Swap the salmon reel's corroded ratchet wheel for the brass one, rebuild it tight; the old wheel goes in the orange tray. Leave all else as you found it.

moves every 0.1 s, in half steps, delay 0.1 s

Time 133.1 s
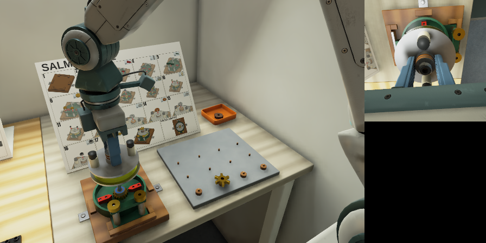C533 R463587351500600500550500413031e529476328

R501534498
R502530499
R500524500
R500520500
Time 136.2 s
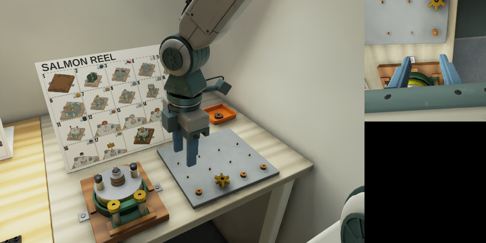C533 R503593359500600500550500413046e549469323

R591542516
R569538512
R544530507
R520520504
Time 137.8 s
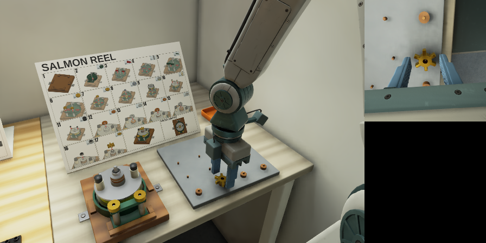C533 R524614363500600500549500413046e553477336

hold
R502500499500500500480
hold
R500500500
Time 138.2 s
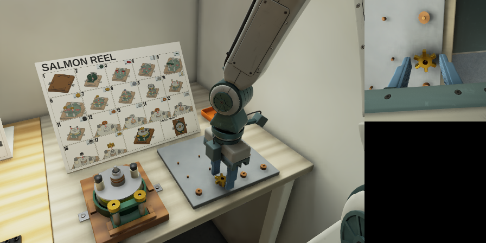C533 R523615363500600500549500413045e552477337

hold
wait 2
R500494500
R500488500
R500482500
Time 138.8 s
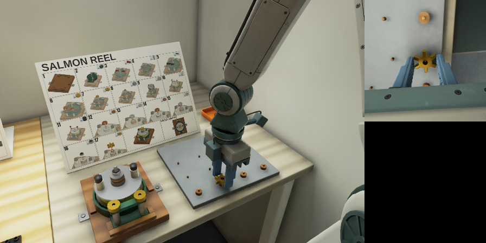C533 R523615363500600500549500413036e552477337

R500478500500498500500
R491476499500482500500
R480474496500462500500
R456464493500442500500
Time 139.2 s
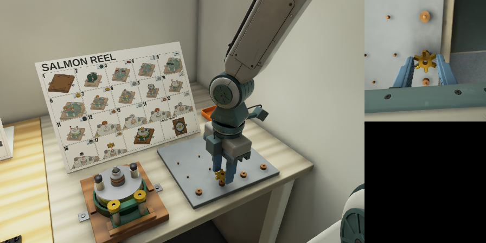C533 R523610363500600500553500415036e554475334

R432452489500428500500
R416446484500422500500
R409446482498424501500
R407448482499426502500
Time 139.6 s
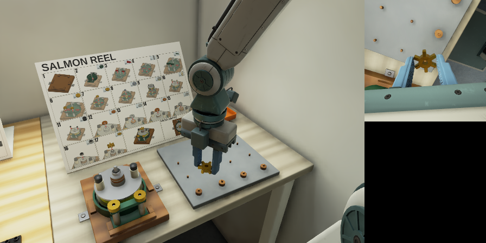C533 R513603361500600500582500443036e555473330

R405450483499426502500
R402454482500426500500
R400456482500426500500
R399462483500424500500
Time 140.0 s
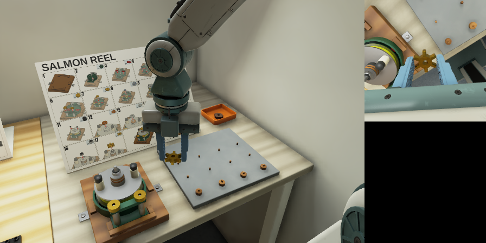C533 R491591356500600500600500499036e552474332

R400468480499420502500
R404484481499416502500
R414500485501416502500
R442518488500432500500
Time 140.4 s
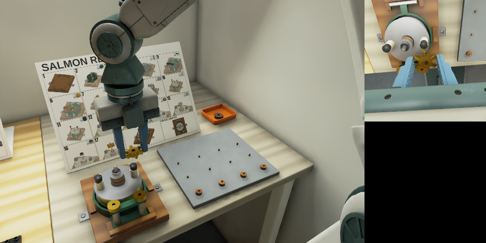C533 R471585353500600500585500553036e545480340

R470528492500454500500
R491524499501476502500
R498514501
R500506500
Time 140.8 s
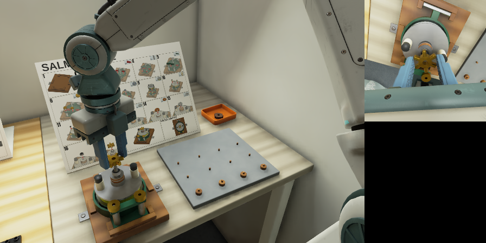C533 R463589351500600500560500580036e539487346

hold
hold
hold
R500502500
R500506500
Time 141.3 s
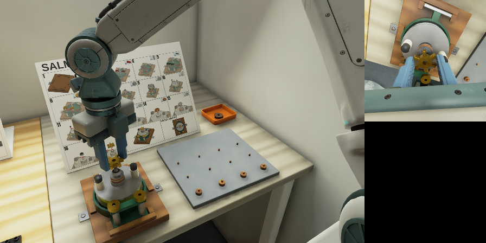C533 R463590351500600500560500580036e539487346

R502510499
R502512499
R500512500
R500512500
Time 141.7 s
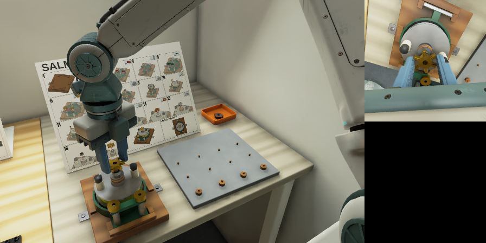C533 R463592351500600500560500580036e538488347

R500508500
R500500500
hold
hold
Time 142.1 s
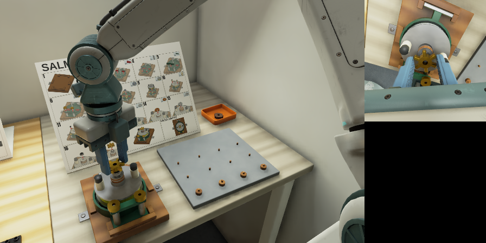C533 R463593351500600500560500580036e538489347

hold
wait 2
R500500500499524498500
R500500500499550498500
R500500500499582498500
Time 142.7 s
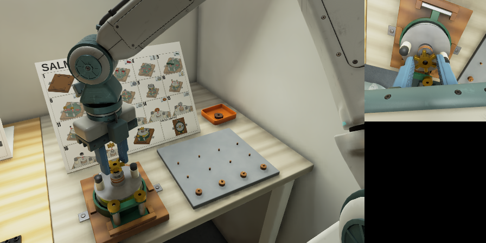C533 R463593351500600500568500573036e538488347

R500500500499604498500
R500500500501616498500
R500500500501618498500
R500500500501618498500
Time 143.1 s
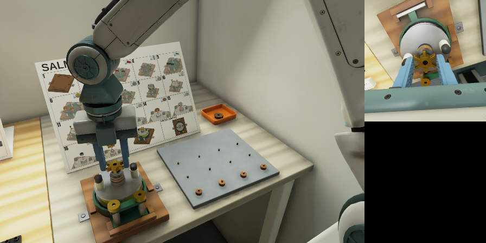C533 R463593351500600500600500509036e534483340

R500500500501618498500
R500500500501618498500
R501500502501618496500
R501500502499618496500
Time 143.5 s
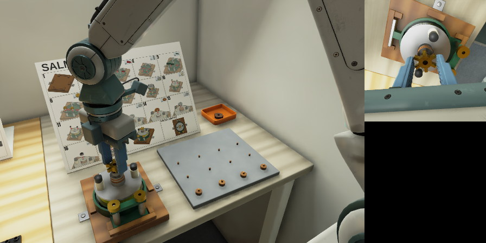C533 R463593351499600500574501433036e529479332

R502500501499618498500
R502500499499620498500
R502502499501620498500
R502502499501618498500
